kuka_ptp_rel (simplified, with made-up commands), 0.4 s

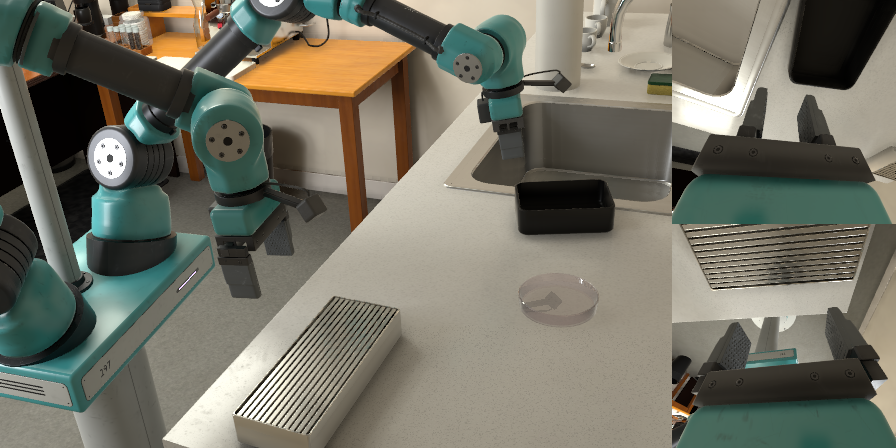R joints -13 16 113 -26 54 28, 540 -250 181, 9 0 -100, 0 -100 0, 94. L joints -4 43 72 -26 61 26, 764 310 121, 14 3 -99, 21 -98 0, 40. Camera 987 -1039 715, -35 81 -47, 93 35 -10

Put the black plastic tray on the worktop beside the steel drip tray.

L: PTP_REL {A1 1.13, A2 5.84, A3 -8.74, A4 0.43, A5 1.56, A6 -1.30}
